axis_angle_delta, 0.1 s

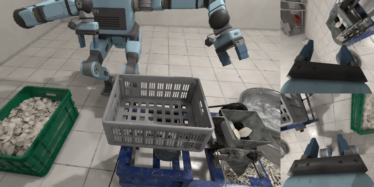R 584 54 856, 26 0 -97, 0 -100 0, 56. L 669 699 869, 62 41 -67, -61 -29 -74, 74. Camera 1260 394 1195, -72 -10 -68, -13 99 -1

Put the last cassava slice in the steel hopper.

done
